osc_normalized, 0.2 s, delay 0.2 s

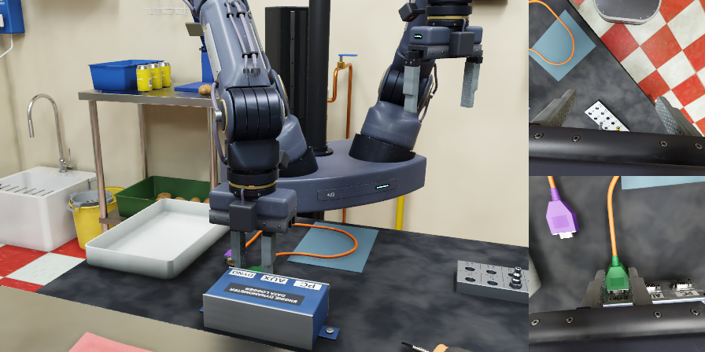R 494 -401 31, 1 0 -100, 71 71 0, 30. L 445 -44 239, 0 0 -100, 0 100 0, 110. Camera 1094 -655 370, -87 39 -29, 41 91 0

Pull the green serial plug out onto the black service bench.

[-0.019, 0.023, -0.003, -0.012, -0.008, 0.000, 1.00, -0.001, 0.002, -0.001, 0.000, 0.000, 0.000, -1.00]
